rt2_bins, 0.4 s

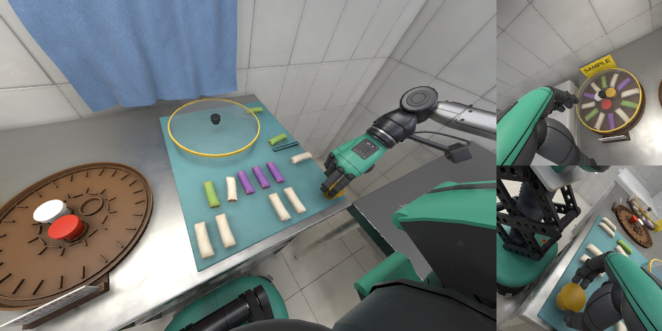R 270 -370 50, -1 0 -100, -9 100 0, 39, tips 15 17 124, 24 72 126, 6 71 125, -10 41 59, -21 41 54. L 337 480 299, 0 0 -100, -94 -33 0, 96, tips 15 12 123, 21 -106 124, 4 -106 125, -13 -107 122, -28 -104 102. Base. Head -26 38. Camera 180 -38 387, 53 -34 -77, -43 -90 11

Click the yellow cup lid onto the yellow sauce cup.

0 128 128 126 128 128 128 147 127 122 128 128 131 128 128 131 129 128 127 128 128 128 128 128 128 128 128 128 128 0 128 128 128 128 128 128 128 128 128 128 128 128 128 128 128 128 128 128 128 128
